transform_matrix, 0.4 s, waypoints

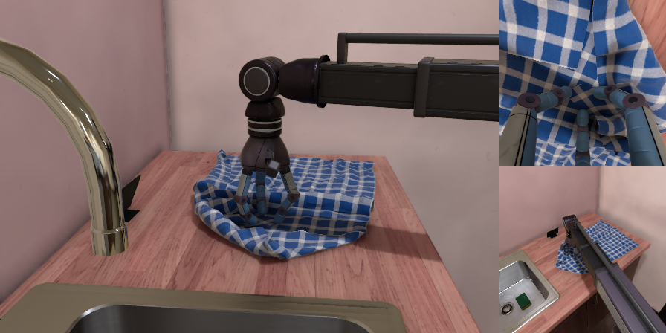R 335 -631 20, 0 0 -100, 43 -90 0, 37, tips 0 -27 147, 23 13 146, -23 13 146. Camera 896 -37 369, -63 -71 -30, -75 66 -1
matrix: 0.904 0.427 0.000 0.335 0.427 -0.904 0.001 -0.631 0.000 -0.001 -1.000 0.020; gripper: 0.037; thumb: 0.000 -0.027 0.147; index: 0.023 0.013 0.146; middle: -0.023 0.013 0.146

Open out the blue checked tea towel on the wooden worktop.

matrix: 0.904 0.427 -0.001 0.335 0.427 -0.904 0.000 -0.631 -0.001 -0.001 -1.000 0.017; gripper: 0.032; thumb: 0.000 -0.022 0.147; index: 0.020 0.011 0.147; middle: -0.019 0.011 0.146
